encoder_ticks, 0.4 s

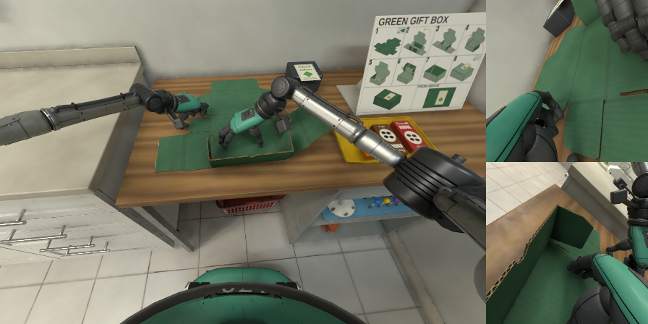R joints 60 23 -60 75 85 -70 -56, 514 1 14, 1 2 -100, -6 100 2, 96, tips 15 -12 122, 21 105 124, 3 109 124, -13 107 122, -28 104 102. L joints 80 43 -96 76 77 -26 -10, 641 173 3, 24 6 -97, -70 71 -13, 36, tips 14 -11 109, 15 -81 111, 6 -44 74, -10 -40 66, -22 -39 60. Torso joints 258. Base. Head 0 49. Camera 120 -1 480, 58 0 -82, 0 -100 0
2732,2305,1366,2901,3014,1256,1409,96,15,-12,122,21,105,124,3,109,124,-13,107,122,-28,104,102,2963,2540,958,2917,2923,1756,1936,36,14,-11,109,15,-81,111,6,-44,74,-10,-40,66,-22,-39,60,258,0,0,2048,2047,2602

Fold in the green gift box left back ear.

2731,2292,1354,2876,3004,1256,1409,96,16,-7,123,21,105,124,1,110,125,-13,107,122,-28,104,103,2973,2528,936,2911,2926,1769,1948,37,18,-11,110,15,-81,111,6,-44,75,-10,-40,66,-21,-39,60,257,0,0,2048,2047,2602
